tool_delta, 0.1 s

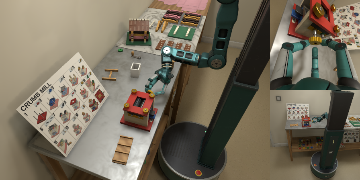R 75 761 784, -66 48 -58, -74 -30 60, 22, tips 0 -26 151, 23 13 152, -5 3 143. Base. Camera 1700, 0 69 72, 100 0 0

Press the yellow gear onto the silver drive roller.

R506496508500500500485t500517493i480487489m500500500
